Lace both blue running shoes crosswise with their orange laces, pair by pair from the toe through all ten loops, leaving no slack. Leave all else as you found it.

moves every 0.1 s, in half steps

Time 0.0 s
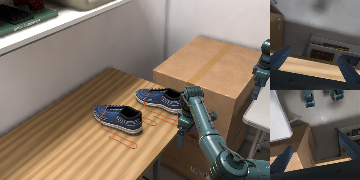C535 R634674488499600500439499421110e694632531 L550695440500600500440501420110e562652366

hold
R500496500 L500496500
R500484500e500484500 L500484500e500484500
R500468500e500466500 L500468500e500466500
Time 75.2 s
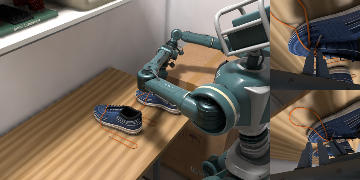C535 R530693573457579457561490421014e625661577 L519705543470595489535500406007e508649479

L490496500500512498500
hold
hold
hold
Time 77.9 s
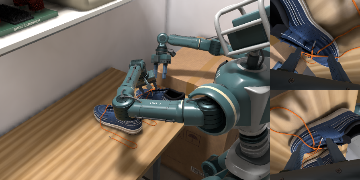C535 R528698558493585448571468437057e604658570 L515702535533588534406535500062e486656442

R493516462498484479500 L502502480503572486500
R495514475499488486500 L501502482504564489500
R497514485499494492500 L502510488503544492500
R497514493 L502516498503522496500
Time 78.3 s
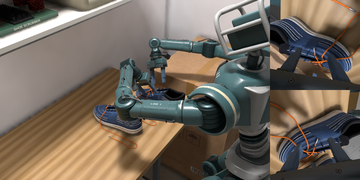C535 R526702552508584447572458444062e595658564 L515703532551584517419542540062e488660447

R498508498 L504512503500508498500
L502504500
hold
hold
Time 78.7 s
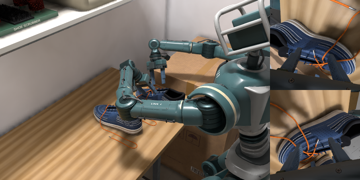C535 R526703552508584447572458444062e595658564 L516705532553584515421542544062e489661448

R500500500500500500460 L500500500500500502460
R503504496500500500460 L500502500500500502460
R503506494500498500460 L502504500500500500460
R503506494 L504504499500500500467
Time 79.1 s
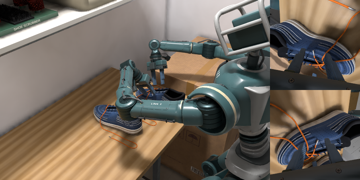C535 R527703551508584447572458445041e595659564 L516705532552584515420542543041e489661448

R503506492500498502500 L502504498
R505508493 L502504498502502502500
R503506492 L502504498
R503506492 L502504498
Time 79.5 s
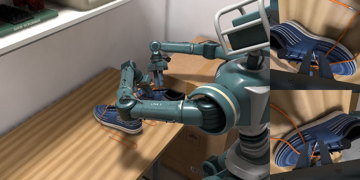C535 R527705550508584447573459445019e597660565 L517706532551584515420541544017e489661448

R503510492500498500500 L502504498
R503514492 L506508499
R502514490 L506508501
R501510494 L502504500
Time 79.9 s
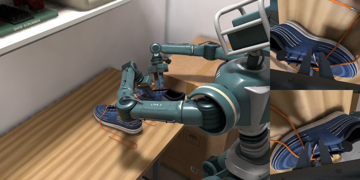C535 R528707548508584447573459446019e598662565 L518707532551584515420541544017e489662448

R500504498500502500491 L498500500500498500493
R498504500501512494500 L498500500494490499500
R496504501503520486500 L500500502487480495500
R496504501503524484500 L500500502485474495500
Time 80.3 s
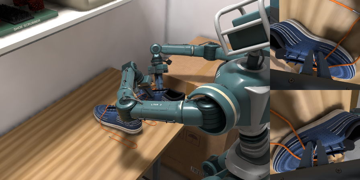C535 R528708548508584447567456440010e597662565 L518707532551584515418544536010e489662448

R496504501503524484500 L498502502487476495500
R498504502502516490500 L500502502491484496500
R498504502501506496490 L500502502496494499490
hold
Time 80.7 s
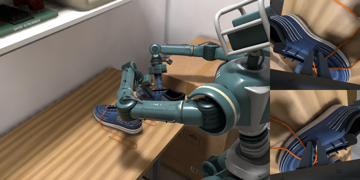C535 R527708548507584447557452433007e597662564 L517707532551584515415548523007e489662448

L500500500
hold
L500500500
hold
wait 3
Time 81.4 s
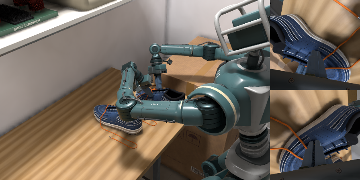C535 R527708548508584447556452433003e597662564 L517708532551584515415547523000e489662448

R500502498 L500500500500500500516
hold
hold
hold
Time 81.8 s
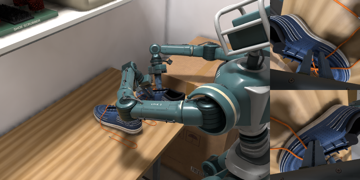C535 R527708548508584447557452433003e597662564 L517708532551584515415547523016e489662448

L498498500502502500536
L496496499504508501500
L496492499508514501500
L496490499510516502500
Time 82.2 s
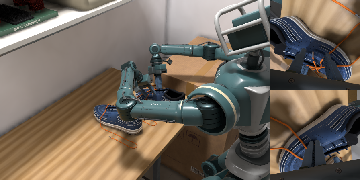C535 R527708548508584447557452433003e597662564 L517706532552584515417546531047e489662448

L494488499510516502500
L492488499510516502500
L494490499508516501500
L496496499
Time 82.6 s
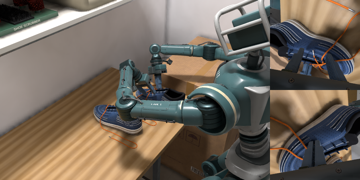C535 R527708548508584447557452433003e597662564 L516704532552584515420542543052e489661448

hold
L500500500
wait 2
L500500500502500500465
L502502500
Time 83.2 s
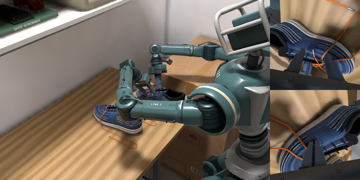C535 R527708548507584447557452433003e597662564 L516704532552584515420542543042e489661448

L504504499
L504506499500502500500
L504506499
L504506499
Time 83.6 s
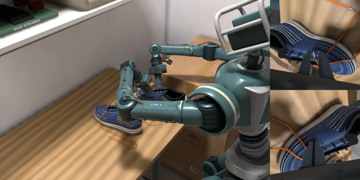C535 R527708548507584447557452433003e597662564 L517705532552584515421542544017e489662448

L504504499502500500500
L504506499
L504506499502502500500
L504508499
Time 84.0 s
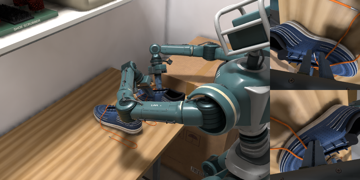C535 R527708548507584447557452433003e597662564 L518706531552584516421541545017e489663447

L504508501
hold
L500500502498496500493
L498498502492486499500
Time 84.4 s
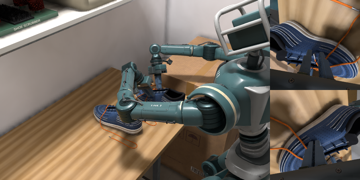C535 R527708548507584447557452433003e597662564 L518707532552584516420542543012e489663447

L498500502487478495500
L500502502485476495500
L502502502487478495500
L500502500492486499500
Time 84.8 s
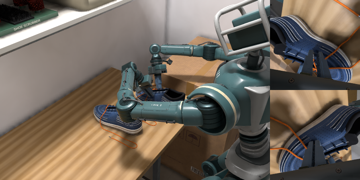C535 R527708548507584447557452433003e597662564 L518707532552584516416548525010e489663448

L500502500496496499490
hold
hold
hold
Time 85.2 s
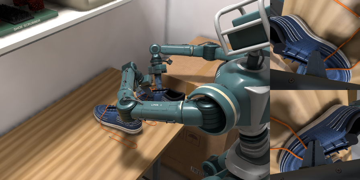C535 R527708548507584447557452433003e597662564 L518708532552584515416548524000e489663448

L500502500
hold
hold
hold
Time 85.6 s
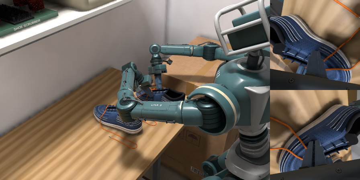C535 R527708548507584447557452433003e597662564 L518708532552584515416548524000e489663448

L502500500502502500517
L502500500506508501500
L502500498509514504500
L502502498509516504500
